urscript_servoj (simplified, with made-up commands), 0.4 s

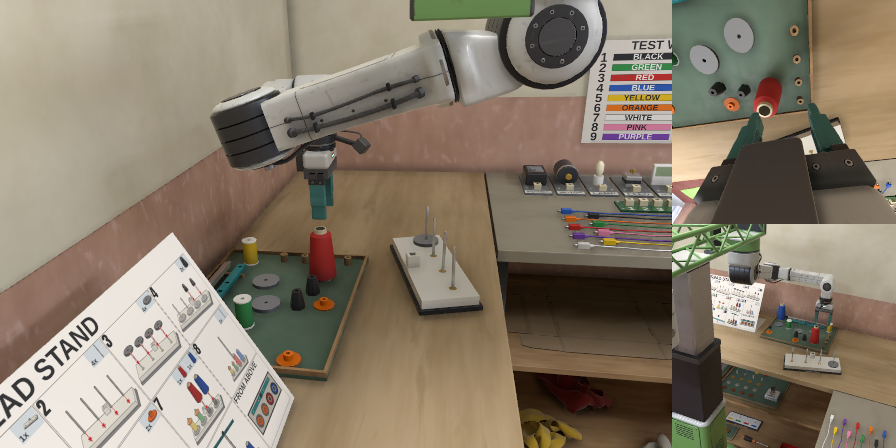R joints -8 73 91 94 -73 -90 -88, 680 -319 155, 0 0 -100, 3 -100 0, 66. Torso joints 559. Base. Camera 426 712 548, 20 -90 -38, -98 -20 -4
servoj([-0.1380, 1.2748, 1.5935, 1.6380, -1.2741, -1.5661, -1.5293])
rq_move(77)
set_torso([0.559])
set_base([0.000, 0.000, 0.0000])

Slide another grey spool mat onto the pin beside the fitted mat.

servoj([-0.2495, 1.3232, 1.5652, 1.5138, -1.3225, -1.5607, -1.2913])
set_base([0.000, 0.000, 0.0002])
